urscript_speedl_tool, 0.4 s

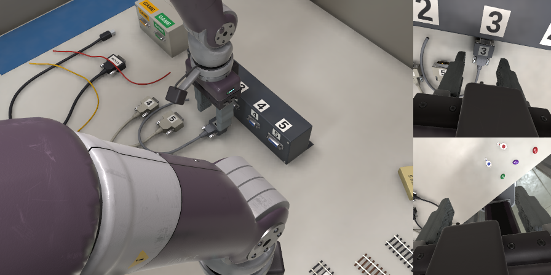R 6 544 153, 0 100 0, 7 0 -100, 94. L -20 689 531, -1 100 0, 62 0 -79, 49. Camera 1524, -4 82 57, 100 5 0

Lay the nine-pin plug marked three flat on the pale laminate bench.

speedl(in_tool([0.000, 0.000, 0.000, 0.00, 0.00, 0.00]), a=5) # right
rq_move(0) # right
speedl(in_tool([0.003, 0.000, 0.016, 0.00, -0.01, 0.00]), a=5) # left
rq_move(102) # left
